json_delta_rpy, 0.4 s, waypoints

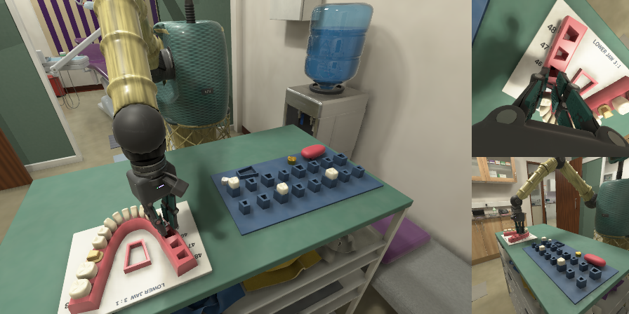R 845 -346 75, 0 -1 -100, 32 -95 1, 17. Base. Camera 1250 -351 478, -76 36 -54, 44 90 -2

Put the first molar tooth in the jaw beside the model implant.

{"arm": {"position": {"x": 1.1, "y": 39.4, "z": 43.7}, "rotation": {"roll": 0.0, "pitch": 0.4, "yaw": 6.0}, "grip": 0.39}, "base": {"forward": 0.1, "left": 0.0, "turn_left": 0.0}}
